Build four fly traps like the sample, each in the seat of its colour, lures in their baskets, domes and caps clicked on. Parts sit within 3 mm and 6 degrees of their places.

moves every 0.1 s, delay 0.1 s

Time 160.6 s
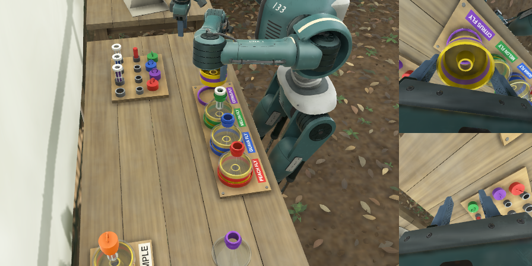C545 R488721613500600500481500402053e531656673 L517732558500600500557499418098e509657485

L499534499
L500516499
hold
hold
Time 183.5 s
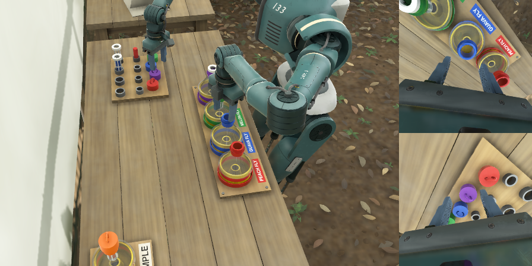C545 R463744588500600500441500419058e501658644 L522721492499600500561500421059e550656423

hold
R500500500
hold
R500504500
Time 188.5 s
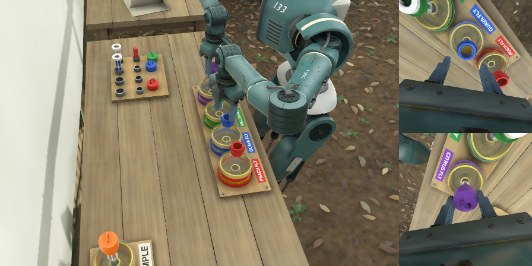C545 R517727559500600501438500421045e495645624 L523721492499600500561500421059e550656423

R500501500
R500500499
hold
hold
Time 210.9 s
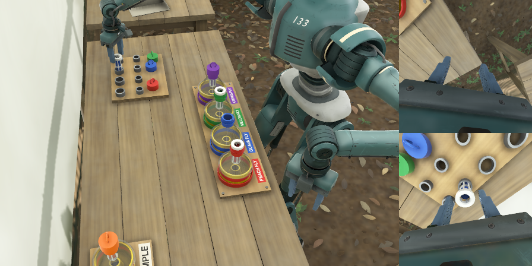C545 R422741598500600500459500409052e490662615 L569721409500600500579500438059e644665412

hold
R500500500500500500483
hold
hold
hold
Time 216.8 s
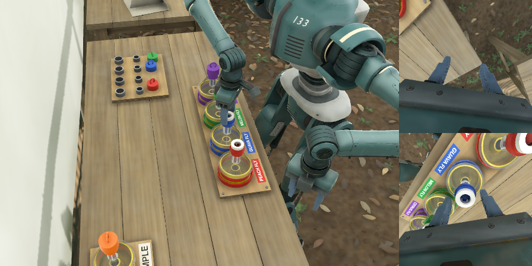C545 R526727496500600500459500409058e494640556 L569721409500600500579500438059e644665412

R498494503e501493504
R494483509
R486477520500501500500
R477481534500503500500
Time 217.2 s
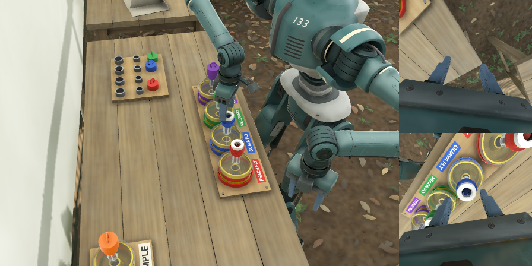C545 R524722499500600500459500409058e494637558 L569721409500600500579500438059e644666412

R470490543500504500500
R467497547500504500500
R467502547501504500500e494501555
R467506547501505500500e498502553
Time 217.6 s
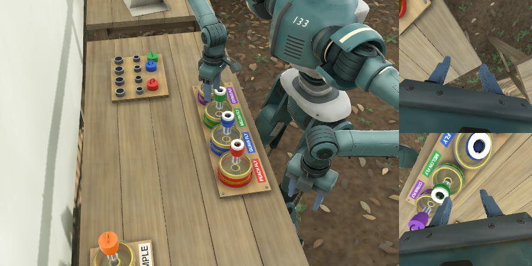C545 R512718517500600499454500411058e490634579 L569721409500600500579500438059e644666412

R467508546501505500500e501506553
R467510547501505500500e505509552
R467511547501505501500e508511551
R468511546500504501500
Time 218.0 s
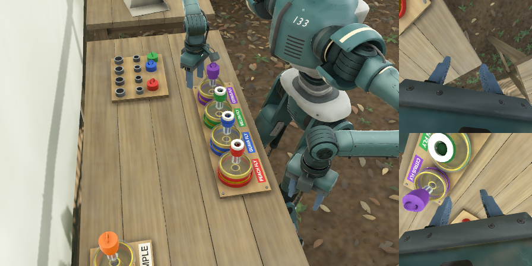C545 R499722537501600500448500415058e491637602 L569721409500600500579500438059e644665412

R468512546500504500500e513522549
R468514546501505500500e515529549
R468514546501505500500e517530543
R469514546501505500500e519522537
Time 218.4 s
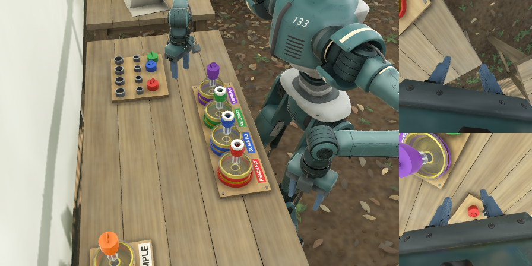C545 R486728556501600500442500418058e497646624 L569721409500600500579500438059e644666412

R469515545501505500500e519518531
R469516545501504501500e519518527
R469517545500504501500e516515520
R469518545500505500500
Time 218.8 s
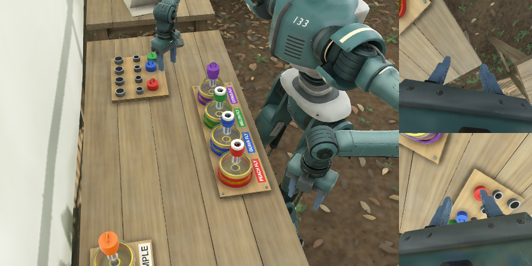C545 R473734576500600500437500422058e505655637 L569721409500600500579500438059e644666412

R470518544500505500500
R470519544501505500500
R472519541501504501500
R475519536500504501500
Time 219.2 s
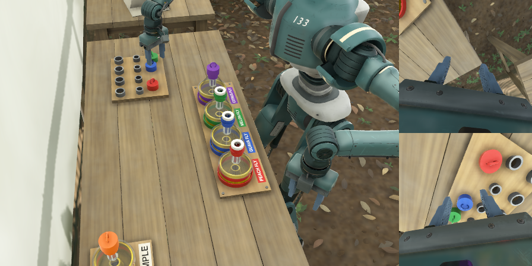C545 R460742595501600500432501427058e510659643 L569721409500600500579500438059e644665412

R483515524
R492507511
hold
hold
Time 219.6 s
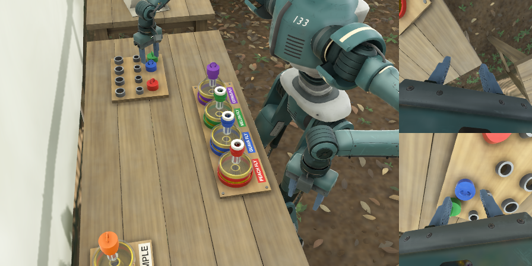C545 R454747604500600500430500429058e510661643 L569721409500600500579500438059e644665412

hold
R500510499
R500519499
R501524499
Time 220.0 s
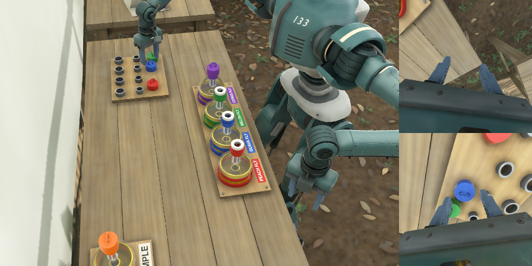C545 R454750603500600500430500429058e509661643 L569721409500600500579500438059e644665412

R501522499
R500514500
R500505500
hold
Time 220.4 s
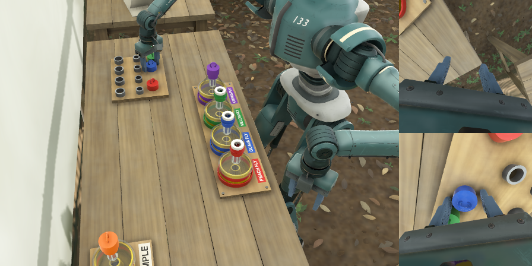C545 R454757603500600500430500429058e507663640 L569721409500600500579500438059e644665412

hold
R500500500500500500482
hold
hold
hold
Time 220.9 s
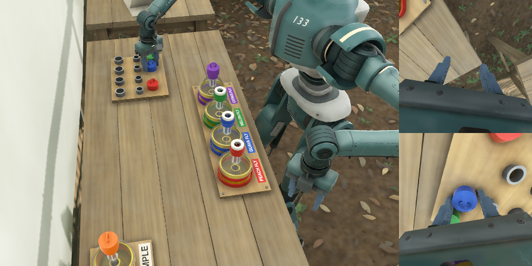C545 R455757603500600500430500429046e507664640 L569721409500600500579500438059e644665412

R501498499
R506489492
R511480483500500500495
R519474472
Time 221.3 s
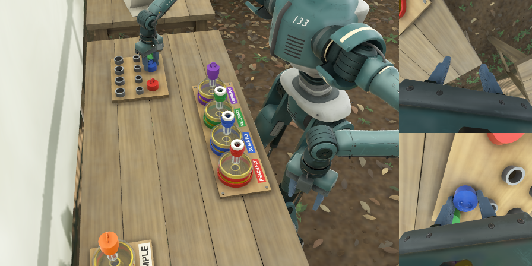C545 R456755602500600500430500429044e507663641 L569721409500600500579500438059e644665412

R526473462
R529474458
R529476456
R530477456500499499500
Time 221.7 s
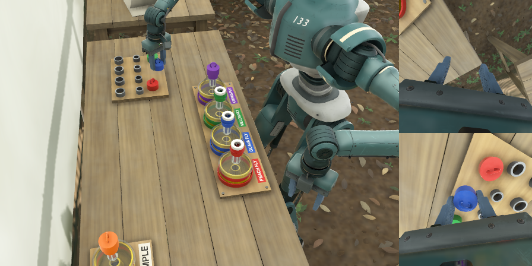C545 R465744587499600500430500429043e508661641 L569721409500600500579500438059e644665412

R531478455
R531479455e484489481
R531480454499499500500e482487476
R530481454
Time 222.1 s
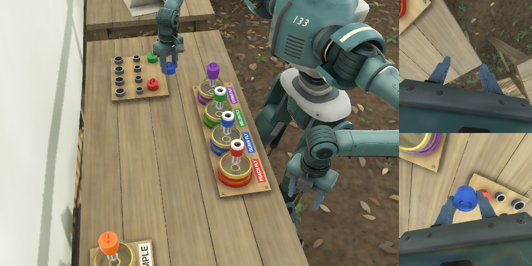C545 R478735568500600500430500428043e502657635 L569721409500600500579500438059e644665412

R531482454
R531482454
R532483454e481488457
R533483453499499500500e483487454
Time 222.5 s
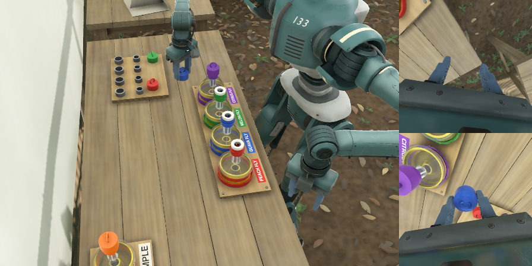C545 R491727549500600500431500428043e494653621 L569721409500600500579500438059e644665412

R532484453e487485449
R532485454
R532486453500499499500
R533488453
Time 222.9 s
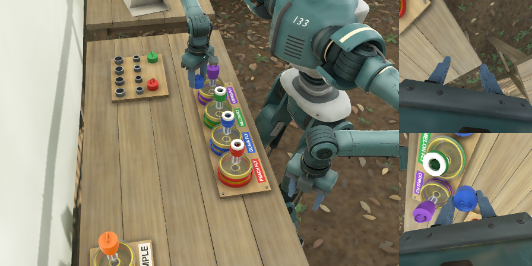C545 R504720529499600500432500427043e487647599 L569721409500600500579500438059e644665412

R533491453
R533493453499499500500
R532497454e510496446
R528508461
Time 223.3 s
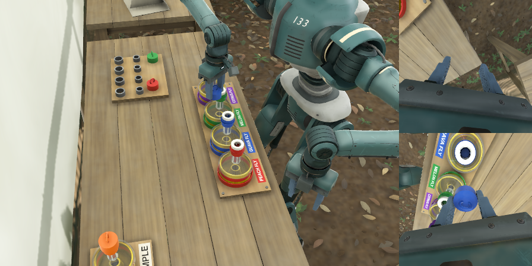C545 R517715509500600501433500426043e487644575 L569721409500600500579500438059e644665412

R521516470
R511513484
R503504495
hold
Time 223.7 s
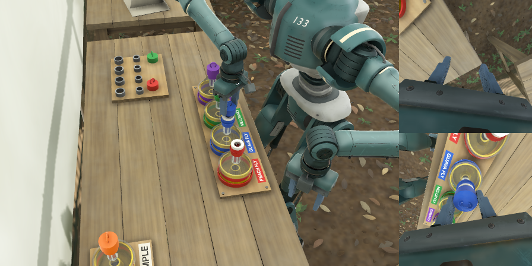C545 R526720496500600501433500426044e491646559 L569721409500600500579500438059e644665412

hold
hold
hold
R499500501
hold
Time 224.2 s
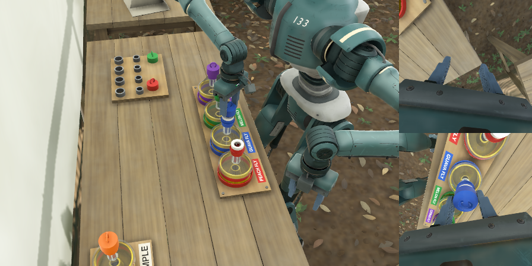C545 R526720496500600500433500426045e491646559 L569721409500600500579500438059e644665412

hold
hold
R499505500500500500490
R499511500
R499517499
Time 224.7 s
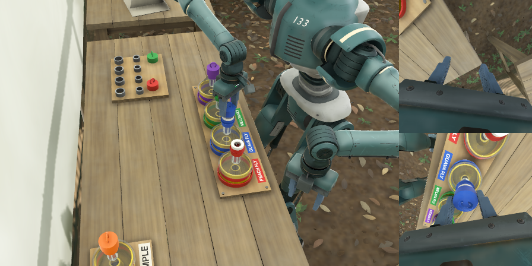C545 R526721496500600500433500426045e491647559 L569721409500600500579500438059e644665412

R500520499
R500519500
R500514500
R499513500
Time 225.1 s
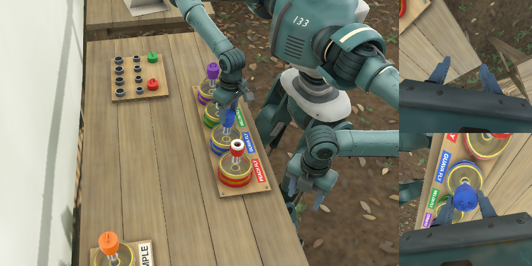C545 R526727496500600500433500426045e490651558 L569721409500600500579500438059e644665412

R499515500
R499515500
R499514500
R499507500
R499500500
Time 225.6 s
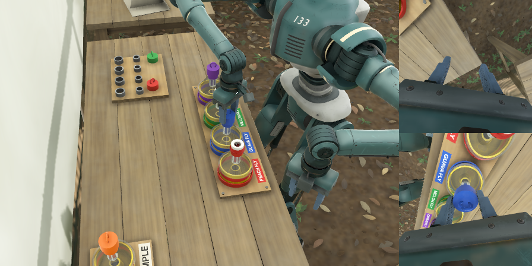C545 R526728496500600500433500426045e490651557 L569721410500600500579500438059e644665412

R499499500
R500500500
hold
hold
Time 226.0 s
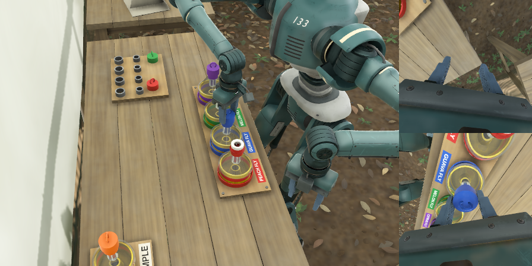C545 R526728496500600500433500426045e490651558 L569721409500600500579500438059e644666412

hold
R501499500
hold
R501499500
R501500500
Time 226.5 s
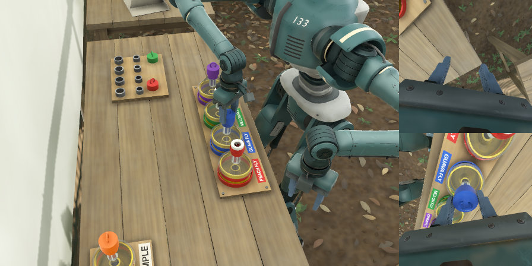C545 R526728496500600500433500426045e490651558 L569721409500600500579500438059e644665412

hold
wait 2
R500500500500500500513
hold
hold
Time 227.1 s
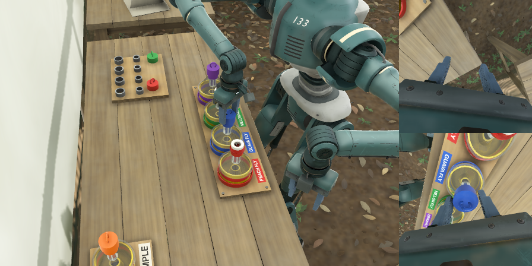C545 R526728496500600500433500426056e490651557 L569721409500600500579500438059e644665412

hold
R500493501
R500480501
R493475511
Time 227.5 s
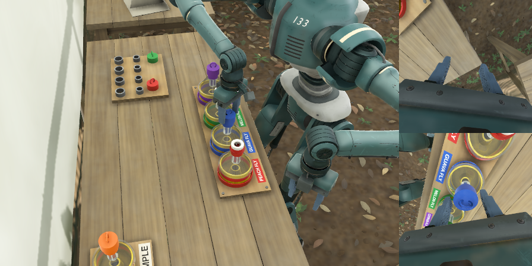C545 R526726496500600500433500426058e490650558 L569721409500600500579500438059e644665412

R483480528
R474489541e489490548
R472497546e490494555
R472502546e493500556
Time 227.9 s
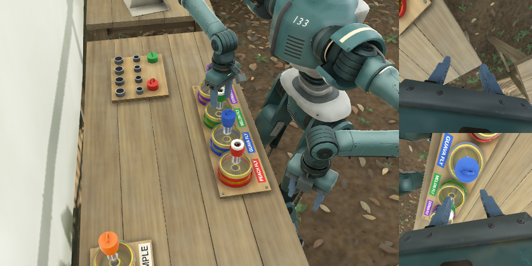C545 R519718509500600500433500426058e488645571 L569721409500600500579500438059e644665412

R471504546e497503556
R471506547e501505557
R471507547e506506554
R472508546
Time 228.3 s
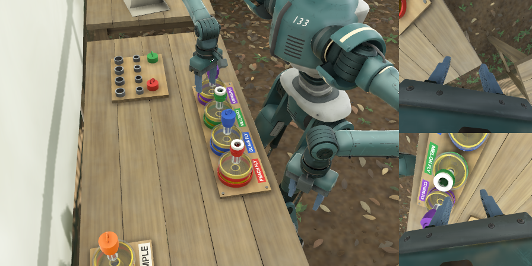C545 R507720528500600499433500426058e487646595 L569721409500600500579500438059e644665412

R472508546
R472509546
R472510547501500500500
R472510547
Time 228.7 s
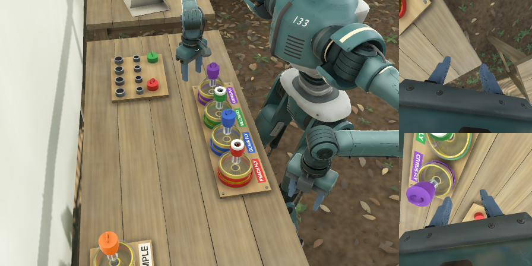C545 R496724548500600499433500426058e493650618 L569721409500600500579500438059e644665412

R472510546e524508538
R472511546
R472511545501500501500
R473512545
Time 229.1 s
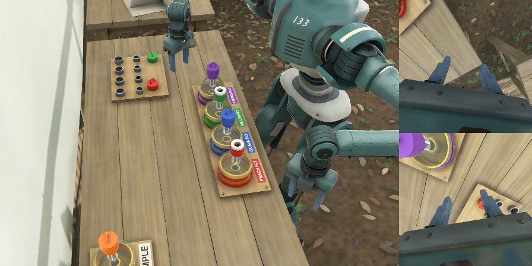C545 R485728568501600499433500426058e503655636 L569721409500600500579500438059e644665412

R473512546
R473512546
R473513545
R473514544
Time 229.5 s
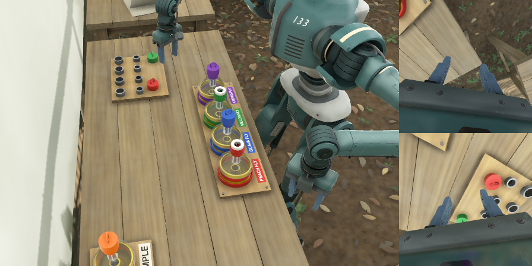C545 R473734587500600500433500426058e513659646 L569721409500600500579500438059e644665412

R473514545
R473514544
R474516544
R476518540
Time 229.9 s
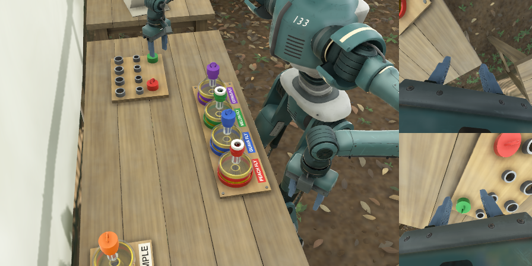C545 R462740606500600500433500426058e518662649 L569721409500600500579500438059e644665412

R479520534501500500500
R485515523e493498495 Le500500499
R493507511
hold
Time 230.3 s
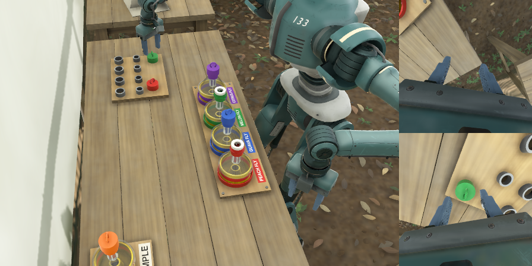C545 R455747619500600500433500426058e517662648 L569721409500600500579500438059e644665412

hold
hold
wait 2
R501501499
hold
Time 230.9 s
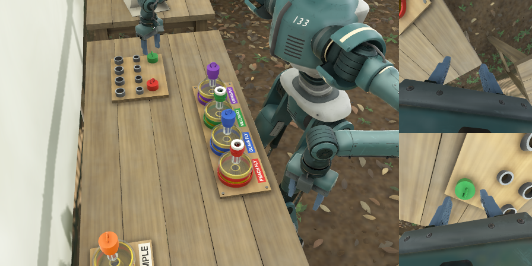C545 R455747619500600500433500426058e516662648 L569721409500600500579500438059e644665412

hold
hold
R500509500
R500519499
R500524499
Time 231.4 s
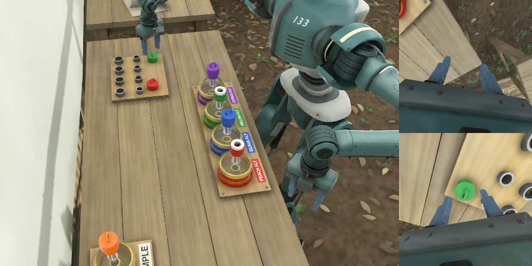C545 R455749619500600500433500426058e516662648 L569721409500600500579500438059e644665412

R500522499
R500514500
hold
hold
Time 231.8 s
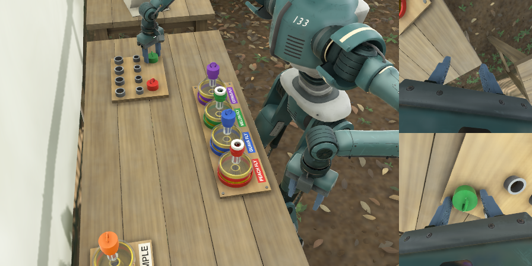C545 R455757618500600500433500426058e513664646 L569721409500600500579500438059e644665412

hold
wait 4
R500499500500500500482
hold
hold
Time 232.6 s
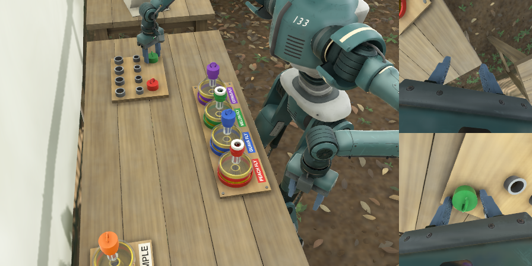C545 R455757618500600500433500426052e513664646 L569721409500600500579500438059e644665412

hold
hold
hold
R503495496500500500495
R508486489
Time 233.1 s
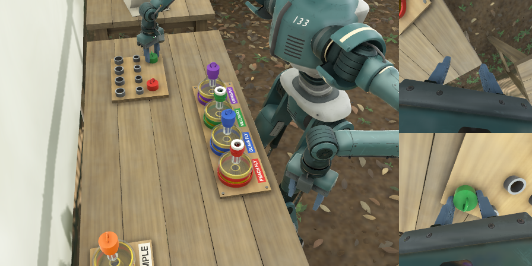C545 R455757618500600500433500426044e513664646 L569721409500600500579500438059e644665412

R514477481
R521472472
R526470466
R528471464
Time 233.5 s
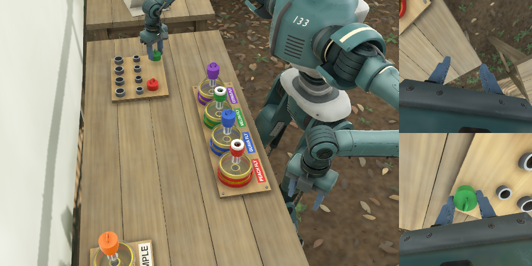C545 R461748610500600500433500426043e517662649 L569721409500600500579500438059e644665412

R528472463
R528474463
R528474462
R529475461499500499500
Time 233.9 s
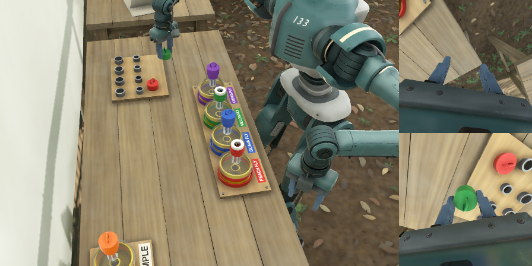C545 R472736595499600501433500426043e519661650 L569721409500600500579500438059e644665412

R529475461
R529476461
R529477461
R530478460
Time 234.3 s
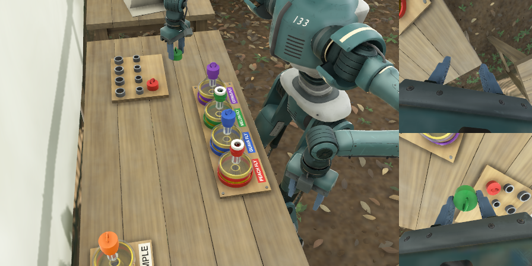C545 R484725578500600500433500426043e513659646 L569721409500600500579500438059e644665412

R530479459e475484473
R530481459e474481468
R531482459499500500500e475481464
R531483458e475483459
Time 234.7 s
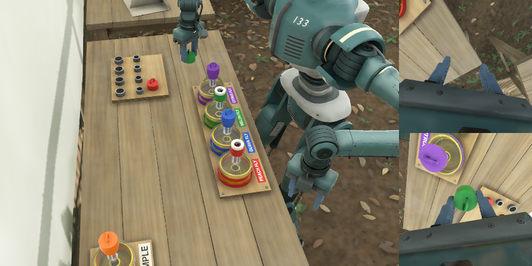C545 R497716561500600501433501426043e503653635 L569721409500600500579500438059e644665412

R532486457e476482453
R533489457e479481447
R533495457
R532504457
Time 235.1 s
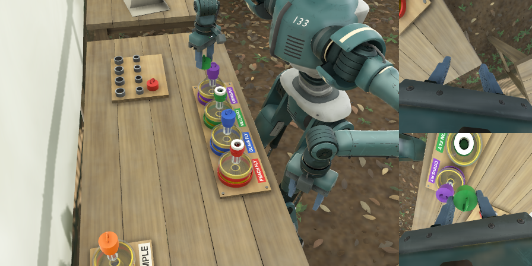C545 R510710544500600501433500426043e492645615 L569721409500600500579500438059e644665412

R526516465
R518527476
R509526488
R503514496
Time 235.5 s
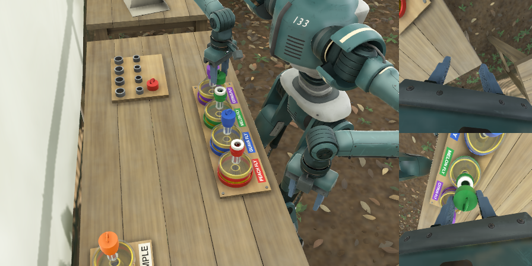C545 R520716529500600501433500426043e487645593 L569721409500600500579500438059e644665412

hold
hold
R501504500500500500490
R501509500
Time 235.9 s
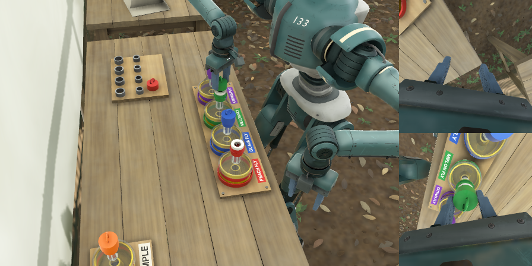C545 R521719528500600500433500426044e486647591 L569721409500600500579500438059e644665412

R501516500
R500520500e498509496
R500519500e498508497
R500515500e498507499
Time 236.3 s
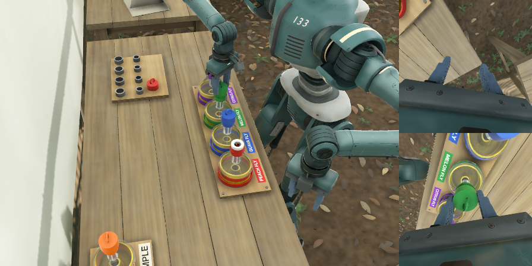C545 R522725528500600500433500426045e485650590 L569721409500600500579500438059e644665412

R500511500e499506498
R500513500
R500514500
R500513500
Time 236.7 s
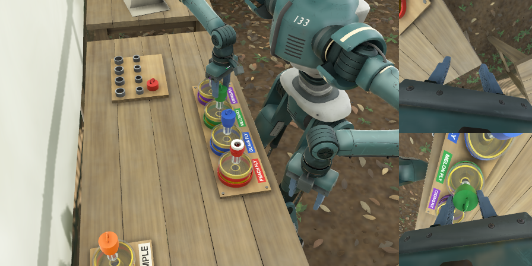C545 R522727528500600500433500426045e485651589 L569721409500600500579500438059e644665412

R500507500
R500500500
R500499500
hold
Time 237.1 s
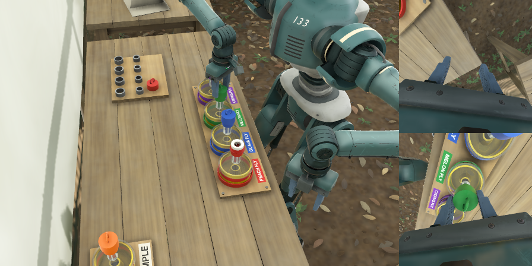C545 R522727528500600501433501426045e485651589 L569721409500600500579500438059e644665412

hold
hold
R500499500500500500513
hold
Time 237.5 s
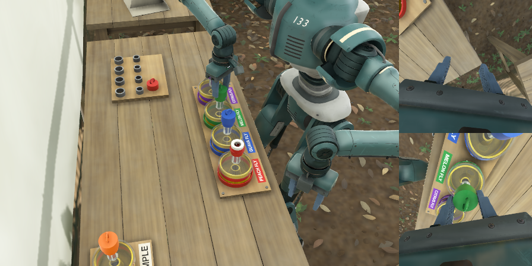C545 R522727528500600500433500426046e485651589 L569721409500600500579500438059e644665412

hold
hold
R499498500
R498486501
